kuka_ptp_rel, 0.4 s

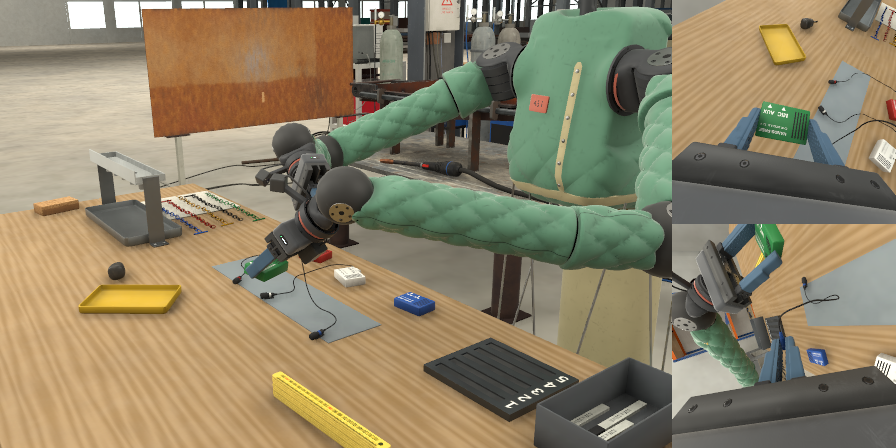R joints 61 31 -59 97 -90 53 -124, 843 64 1018, 16 83 -53, 0 -54 -84, 7. L joints 64 35 -57 79 -90 59 -34, 992 126 980, 32 -68 -66, -91 -42 -1, 64. Torso joints 679. Camera 1443 1082 1369, -50 -81 -29, -85 53 -2

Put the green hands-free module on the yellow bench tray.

R: PTP_REL {A1 0.41, A2 -2.25, A3 3.48, A4 -7.80, A5 7.39, A6 3.10, A7 -18.84}
R: GRIP(0.0)
L: PTP_REL {A1 -3.93, A2 0.90, A3 5.11, A4 1.54, A5 9.58, A6 1.57, A7 -19.47}
L: GRIP(54.2)
